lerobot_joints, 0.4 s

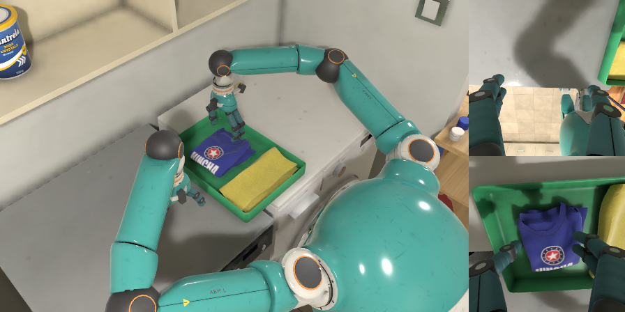R joints 138 44 -91 68 112 -92 -128, 598 -62 85, -1 0 -100, -100 0 1, 81, tips 0 -50 146, 12 49 147, -12 49 147. L joints 147 98 -84 120 -59 104 -35, 392 291 166, 1 0 -100, -1 -100 0, 126, tips 0 75 145, 12 -74 147, -12 -74 146. Torso joints 335. Base. Camera -133 617 1003, 49 -49 -72, -71 -71 -1
{"right_j1.pos": 137.6, "right_j2.pos": 44.0, "right_j3.pos": -90.9, "right_j4.pos": 67.9, "right_j5.pos": 112.4, "right_j6.pos": -91.6, "right_j7.pos": -128.0, "right_grip.pos": 64, "right_thumb_x.pos": 0.0, "right_thumb_y.pos": -49.8, "right_thumb_z.pos": 145.6, "right_index_x.pos": 11.5, "right_index_y.pos": 48.6, "right_index_z.pos": 146.5, "right_middle_x.pos": -11.5, "right_middle_y.pos": 48.6, "right_middle_z.pos": 146.8, "left_j1.pos": 147.1, "left_j2.pos": 98.5, "left_j3.pos": -83.6, "left_j4.pos": 119.6, "left_j5.pos": -59.0, "left_j6.pos": 104.2, "left_j7.pos": -35.0, "left_grip.pos": 100, "left_thumb_x.pos": 0.0, "left_thumb_y.pos": 75.4, "left_thumb_z.pos": 145.5, "left_index_x.pos": 11.5, "left_index_y.pos": -74.3, "left_index_z.pos": 146.6, "left_middle_x.pos": -11.5, "left_middle_y.pos": -74.4, "left_middle_z.pos": 146.4, "t1.pos": 335.3, "forward.pos": 0.0, "left.pos": 0.0, "turn_left.pos": 0.0}

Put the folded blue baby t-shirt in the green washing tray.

{"right_j1.pos": 138.2, "right_j2.pos": 44.5, "right_j3.pos": -90.5, "right_j4.pos": 68.2, "right_j5.pos": 112.6, "right_j6.pos": -92.3, "right_j7.pos": -127.9, "right_grip.pos": 67, "right_thumb_x.pos": 0.0, "right_thumb_y.pos": -52.0, "right_thumb_z.pos": 145.6, "right_index_x.pos": 11.5, "right_index_y.pos": 50.7, "right_index_z.pos": 146.5, "right_middle_x.pos": -11.5, "right_middle_y.pos": 50.7, "right_middle_z.pos": 146.7, "left_j1.pos": 147.1, "left_j2.pos": 98.5, "left_j3.pos": -83.6, "left_j4.pos": 119.6, "left_j5.pos": -58.9, "left_j6.pos": 104.2, "left_j7.pos": -35.0, "left_grip.pos": 100, "left_thumb_x.pos": 0.0, "left_thumb_y.pos": 75.3, "left_thumb_z.pos": 145.5, "left_index_x.pos": 11.5, "left_index_y.pos": -74.2, "left_index_z.pos": 146.7, "left_middle_x.pos": -11.5, "left_middle_y.pos": -74.3, "left_middle_z.pos": 146.5, "t1.pos": 335.3, "forward.pos": 0.0, "left.pos": -0.1, "turn_left.pos": 0.0}
